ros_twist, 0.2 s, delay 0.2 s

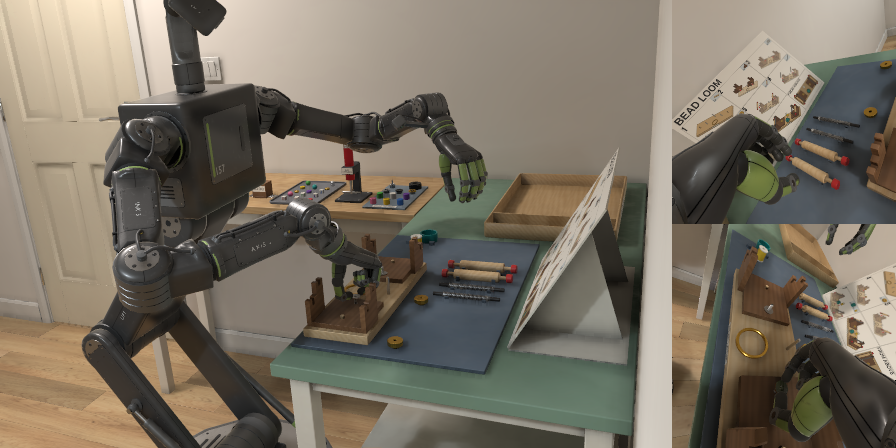R 422 -108 49, 0 1 -100, 49 87 0, 7, tips 18 30 107, 19 59 109, 7 45 65, -10 43 58, -22 41 53. L 547 193 172, 7 -15 -99, -80 58 -14, 24, tips 15 -27 124, 21 -66 125, 4 -66 125, -13 -67 122, -27 -69 109. Base. Camera 927 -1214 608, -41 85 -31, 91 41 -9

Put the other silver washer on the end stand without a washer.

right_twist: {linear: {x: -0.003, y: -0.002, z: -0.021}, angular: {x: 0.00, y: 0.00, z: 0.00}}
right_gripper: {position: 0.000}
right_thumb: {thumb_x: 0.000, thumb_y: 0.000, thumb_z: 0.000}
right_index: {index_x: 0.000, index_y: 0.000, index_z: 0.000}
right_middle: {middle_x: 0.000, middle_y: 0.000, middle_z: 0.000}
right_ring: {ring_x: 0.000, ring_y: 0.000, ring_z: 0.000}
right_little: {little_x: 0.000, little_y: 0.000, little_z: 0.000}
left_twist: {linear: {x: 0.000, y: 0.000, z: 0.000}, angular: {x: 0.00, y: 0.00, z: 0.00}}
left_gripper: {position: 0.024}
left_thumb: {thumb_x: 0.000, thumb_y: 0.000, thumb_z: 0.000}
left_index: {index_x: 0.000, index_y: 0.000, index_z: 0.000}
left_middle: {middle_x: 0.000, middle_y: 0.000, middle_z: 0.000}
left_ring: {ring_x: 0.000, ring_y: 0.000, ring_z: 0.000}
left_little: {little_x: 0.000, little_y: 0.000, little_z: 0.000}
cmd_vel: {linear: {x: 0.000, y: 0.000}, angular: {z: 0.00}}
